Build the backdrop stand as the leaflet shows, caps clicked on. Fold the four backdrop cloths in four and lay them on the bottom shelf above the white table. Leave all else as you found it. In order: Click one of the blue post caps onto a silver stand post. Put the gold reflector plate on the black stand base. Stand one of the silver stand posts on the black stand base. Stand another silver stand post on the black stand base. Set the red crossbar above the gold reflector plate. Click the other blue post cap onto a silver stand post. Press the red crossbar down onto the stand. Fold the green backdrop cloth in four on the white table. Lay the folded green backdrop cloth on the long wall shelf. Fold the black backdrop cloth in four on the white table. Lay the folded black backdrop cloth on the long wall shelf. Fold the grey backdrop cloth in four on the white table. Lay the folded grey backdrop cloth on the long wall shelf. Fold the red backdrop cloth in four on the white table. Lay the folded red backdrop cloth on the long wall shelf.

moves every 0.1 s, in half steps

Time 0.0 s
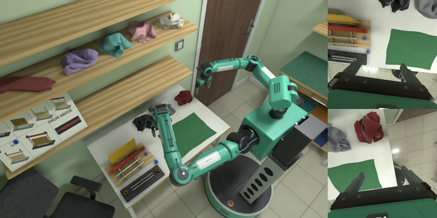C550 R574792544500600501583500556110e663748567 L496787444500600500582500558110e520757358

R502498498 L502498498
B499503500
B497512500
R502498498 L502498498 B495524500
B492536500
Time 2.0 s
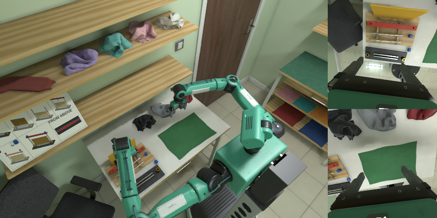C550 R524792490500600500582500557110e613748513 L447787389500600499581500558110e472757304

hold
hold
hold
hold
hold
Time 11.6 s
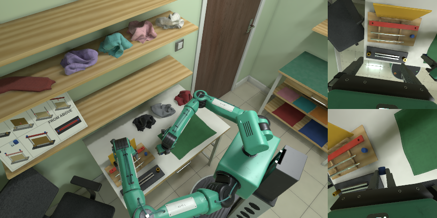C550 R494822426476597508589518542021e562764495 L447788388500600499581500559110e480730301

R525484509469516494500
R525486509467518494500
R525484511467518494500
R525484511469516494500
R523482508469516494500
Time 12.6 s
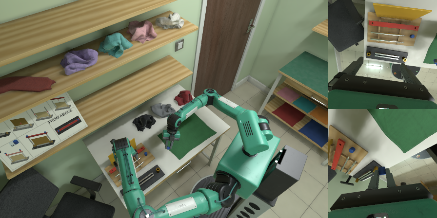C550 R506814431481589458598521500021e584781515 L447788388500600499581500559110e480730301

R521482508469516494500
R523480510467516494500
R522480512467516494500
R522480512467518494500
R523480510469518494500
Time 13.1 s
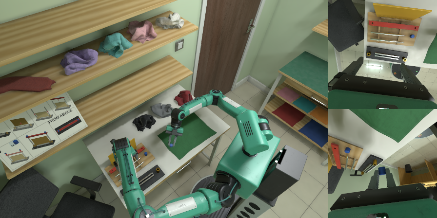C550 R510810433479576439598513482021e596790520 L447788388500600499581500559110e480730301

R523478510469516494500
R520480512469516494500
R516484511474514495500
R513488506480510496500
R508492503
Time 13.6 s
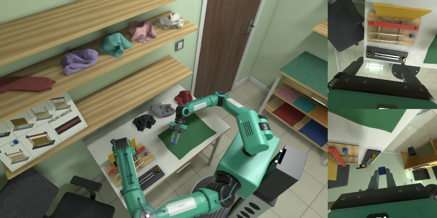C550 R515806436472559424594501466021e608797523 L447788388500600499581500559110e480730301

hold
hold
hold
hold
L501498504498508500500
L501500508496516499495
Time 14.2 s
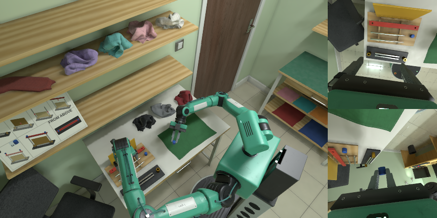C550 R515805436472558424594500465021e608797523 L447788388501600499582500557110e480730302

L498502512494524499500
L496502513492530499497
L495502515492534501500
L495502517492534501497
L495500517492534499500e493490539
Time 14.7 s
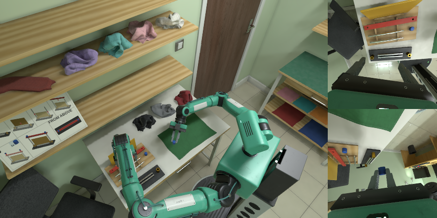C550 R515805436472558424594500465021e608797523 L445789392500600492594502534098e477729309

L495500515492534499497
L495500515492534501500
L495502515490536500497
L495502517490536498500
L495502517492534499496
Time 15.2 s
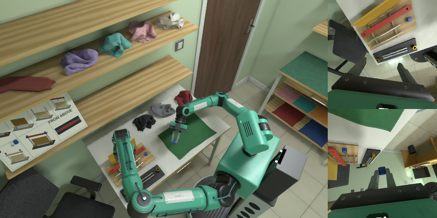C550 R515805436472558424594500465021e608797523 L443790396499599485600502502092e476728317

L495502517492534499500
L493502517492534501497e496494536
L493502517492534501500e496494536
L493500515492534501497e496496534
L495502515492534499500
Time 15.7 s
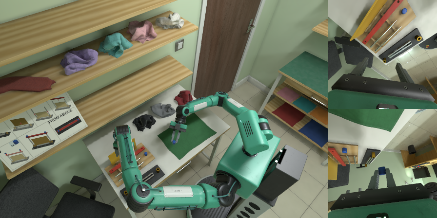C550 R515805436472558424594500465021e608797523 L441791400494598479597500474082e475727324

L495502517492534499497
L493502517490534498500
L493502517490534498497
L493502517492534501500
L493502517492536501496e501496529
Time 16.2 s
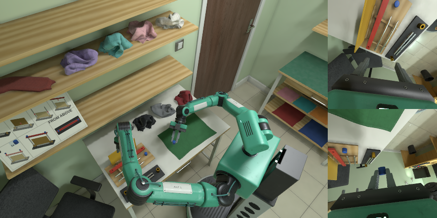C550 R515805436472558424594500465021e608797523 L438792404489596474584495446076e474728331

L492504519492536499500
L492504521492534499497
L492506523492532501500
L491508527491530503490
L486514532489516514500
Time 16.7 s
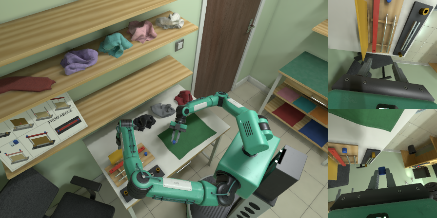C550 R515805436472558424594500465021e608797523 L435794411480594472561489421059e474728338

L481518537487502526491
L480522545486496532500
L477526549488496534491e511506587
L477526551488494534500e515510594
L479524547488494532500
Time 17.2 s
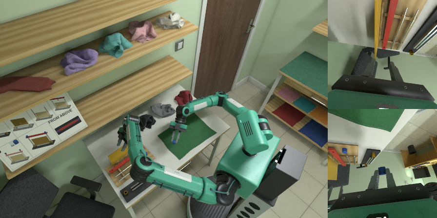C550 R515805436472558424594500465021e608797523 L429801422458582461564496423041e476729358

L488518534492496523500
L493508517496500513500
hold
L500498498500500502500
R502498498
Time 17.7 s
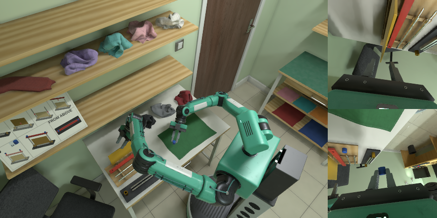C550 R515805436472558424594500465021e608797523 L427804427449574456565500424041e477731366

hold
hold
hold
L503496496
L505496497
hold
